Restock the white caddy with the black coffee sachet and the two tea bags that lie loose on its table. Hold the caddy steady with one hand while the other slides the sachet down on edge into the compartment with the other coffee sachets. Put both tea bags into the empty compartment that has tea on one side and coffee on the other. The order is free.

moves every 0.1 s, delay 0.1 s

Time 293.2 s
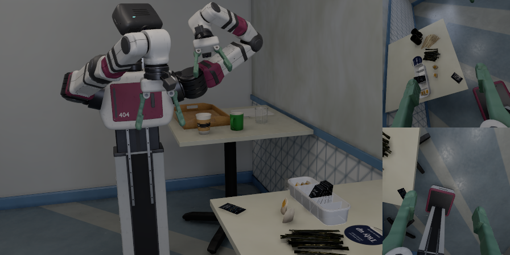C514 R471564526500600500401500484100e430529566 L513540605515574434401512491100e555520667

hold
R500497500e500497500 L500497500e500497500
R500490500e500490500 L500490500e500490500
R500482500e500481501 L500482500e500483501
R499477500e501473503 L499477501e498478503
R499476501e501472503 L499476501e498477504
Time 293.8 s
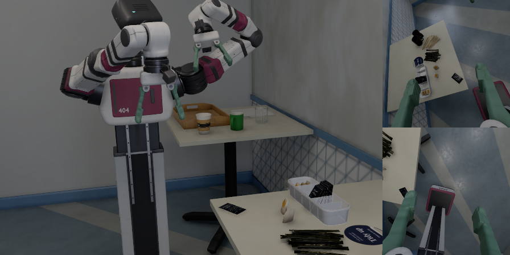C514 R471559526500600500401500484100e430524566 L513534605515574434401512491100e555515667

R500479500e500478501 L499479500e500479500
R501486499e499491496 L500486500e504484495
R501495499
hold
hold
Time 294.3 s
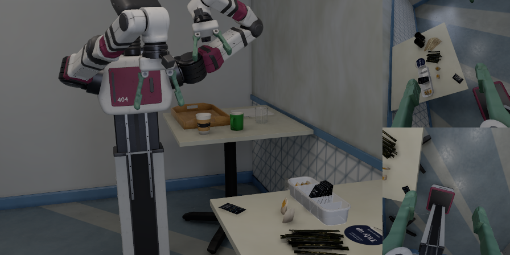C514 R471551526500600500401500484100e430515566 L513526605515574434401512491100e555506666

hold
L499499501
R499499501
L499498498500501500500
L500496494500504500500
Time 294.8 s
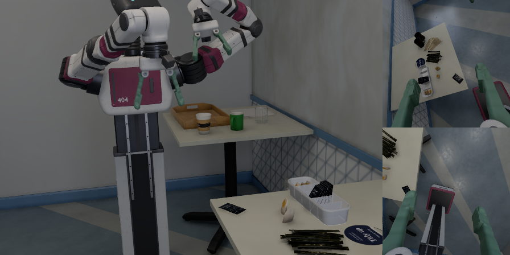C514 R471551527500600500401500484100e430515566 L513526605515574434401512491100e555506667

L500493490501507500500
L500489485501510501500
L501486480501513501500
L503485474500515502500
L507484468499517502500
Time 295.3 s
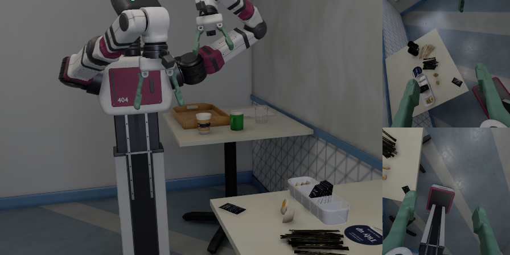C514 R471551526500600500401500484100e430515566 L513521597501575434401510510100e558507661

L513486463498518502500
L520491458498517503500e513520468
L527498452497516504500e511522472
L535507449496515503500
L542519449495513503500
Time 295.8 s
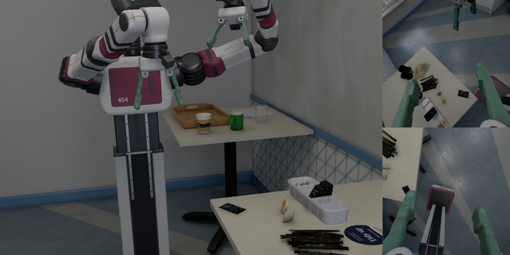C514 R471551526500600500401500484100e430515566 L524516574474572436409504542100e565517644

L548534449496511503500
L553551454497508502500
L553567460498506502500
L550580469498505502500
L543590479498504501500
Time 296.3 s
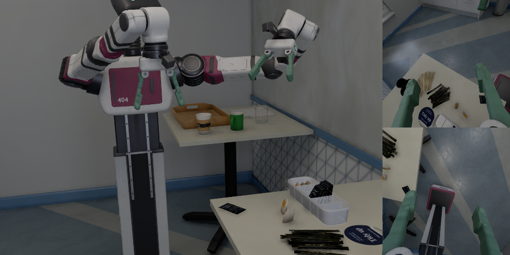C514 R471551526500600500401500484100e430515566 L551544549457567439419501558100e567540630

L535595490498503501500
L528596500498502501500
L521595509
L515592517
L509584523501500498500
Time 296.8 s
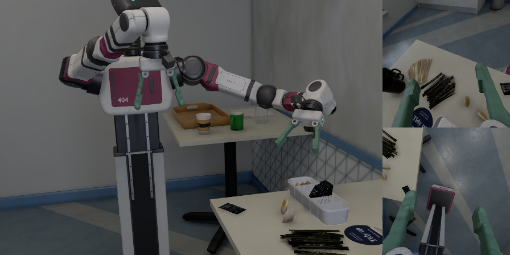C514 R471551526500600500401500484100e430515566 L568596548451563440422500563100e563567630

L504574526502500498500
L501563526503500498500
L499549523
L498534518502500498500
L498520511
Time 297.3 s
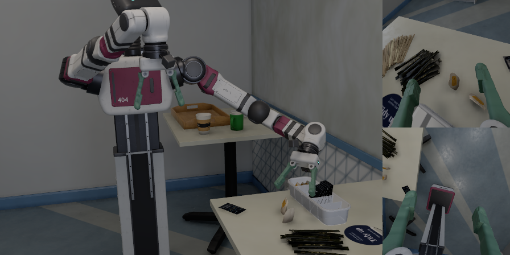C514 R471551526500600500401500484100e430515566 L569631561452566442422500563100e556582635

L499508505
hold
hold
hold
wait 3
L500499499
